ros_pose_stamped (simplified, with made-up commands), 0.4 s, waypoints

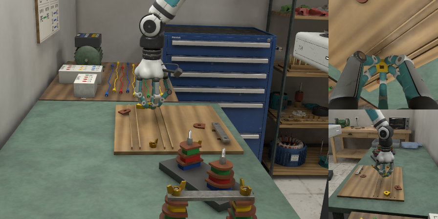R 595 -170 71, 0 0 -100, 100 0 0, 24, tips 0 -25 144, 19 -8 146, 11 13 145, -11 14 145, -21 -8 146. Base. Camera 671 1071 451, -9 -95 -31, -100 9 4
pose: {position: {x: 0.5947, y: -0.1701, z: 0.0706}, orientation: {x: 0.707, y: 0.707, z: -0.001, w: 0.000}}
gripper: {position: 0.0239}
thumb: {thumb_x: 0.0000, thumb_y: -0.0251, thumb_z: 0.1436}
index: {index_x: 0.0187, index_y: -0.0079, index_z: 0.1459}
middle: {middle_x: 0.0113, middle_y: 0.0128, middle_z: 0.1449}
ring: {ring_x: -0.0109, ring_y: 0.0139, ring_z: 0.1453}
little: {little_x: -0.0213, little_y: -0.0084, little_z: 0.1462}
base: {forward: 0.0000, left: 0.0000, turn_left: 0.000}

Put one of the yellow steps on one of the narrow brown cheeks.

pose: {position: {x: 0.5858, y: -0.1381, z: 0.1362}, orientation: {x: 0.726, y: 0.688, z: -0.002, w: -0.004}}
gripper: {position: 0.0093}
thumb: {thumb_x: 0.0000, thumb_y: -0.0214, thumb_z: 0.1419}
index: {index_x: 0.0056, index_y: -0.0012, index_z: 0.1388}
middle: {middle_x: 0.0027, middle_y: 0.0036, middle_z: 0.1379}
ring: {ring_x: -0.0020, ring_y: 0.0037, ring_z: 0.1380}
little: {little_x: -0.0072, little_y: -0.0023, little_z: 0.1390}
